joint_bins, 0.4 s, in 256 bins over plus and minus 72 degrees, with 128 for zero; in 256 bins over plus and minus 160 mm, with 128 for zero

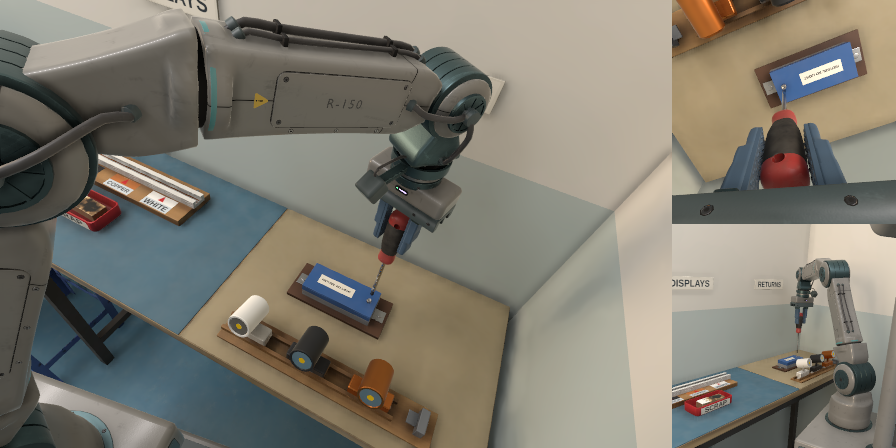R joints 31 22 -19 78 7 81 -24, 434 -366 1041, 1 0 -100, 43 90 0, 33. Torso joints 392. Camera 65 -336 1433, 67 10 -73, 27 -96 12

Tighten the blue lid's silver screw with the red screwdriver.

138 126 143 129 123 127 47 55 128
